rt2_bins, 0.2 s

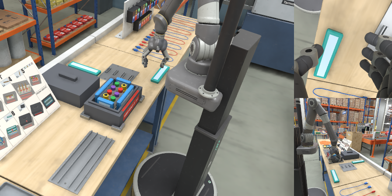R 384 -116 142, 2 3 -100, 87 49 3, 75, tips 0 -51 176, 30 48 178, 0 48 178, -30 49 178. Base. Camera -308 1118 965, 39 -69 -61, -81 -57 12

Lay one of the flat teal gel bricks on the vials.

0 129 86 113 128 128 98 128 128 128 128 128 128 128 128 128 128 128 128 128 128 128 128
